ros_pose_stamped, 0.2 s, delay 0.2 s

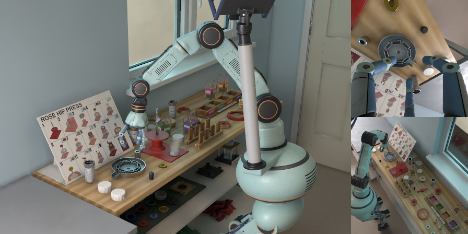R 380 351 138, 3 15 -99, -30 94 13, 64, tips 0 -40 146, 35 20 147, -35 20 147. Base. Camera -837 1727 1041, 54 -74 -39, -81 -59 1
pose: {position: {x: 0.3798, y: 0.3506, z: 0.1381}, orientation: {x: -0.150, y: 0.986, z: 0.073, w: 0.029}}
gripper: {position: 0.0644}
thumb: {thumb_x: 0.0000, thumb_y: -0.0403, thumb_z: 0.1465}
index: {index_x: 0.0347, index_y: 0.0200, index_z: 0.1467}
middle: {middle_x: -0.0348, middle_y: 0.0201, middle_z: 0.1465}
base: {forward: 0.0000, left: 0.0000, turn_left: 0.000}

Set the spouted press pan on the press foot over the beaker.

pose: {position: {x: 0.4222, y: 0.3593, z: 0.1086}, orientation: {x: 0.116, y: 0.992, z: 0.046, w: -0.005}}
gripper: {position: 0.0646}
thumb: {thumb_x: 0.0000, thumb_y: -0.0411, thumb_z: 0.1464}
index: {index_x: 0.0352, index_y: 0.0202, index_z: 0.1466}
middle: {middle_x: -0.0354, middle_y: 0.0203, middle_z: 0.1465}
base: {forward: -0.0001, left: -0.0001, turn_left: 0.000}
